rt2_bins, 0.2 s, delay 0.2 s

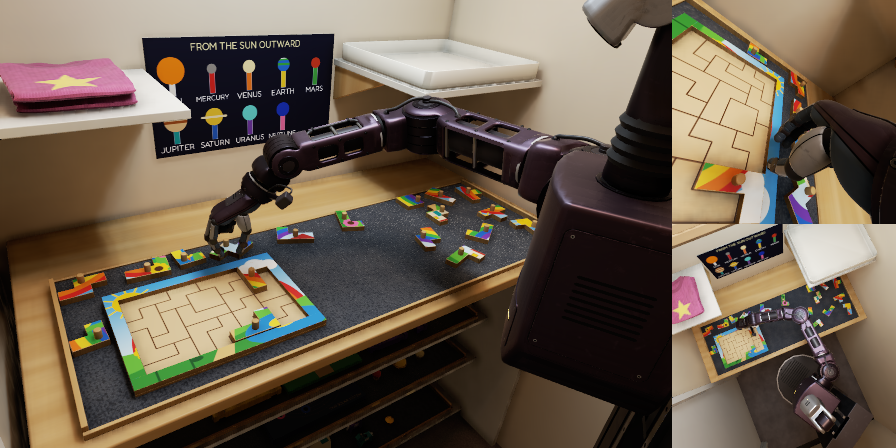R 613 -78 77, 0 1 -100, 78 63 1, 20, tips 12 23 105, 20 56 106, 5 56 106, -8 34 56, -18 33 50. Base. Camera 132 522 572, 36 -79 -49, -89 -45 7

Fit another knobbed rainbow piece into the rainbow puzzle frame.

0 141 113 125 128 128 107 192 128 128 128 128 128 128 128 128 128 128 128 128 128 128 128 128 128 128
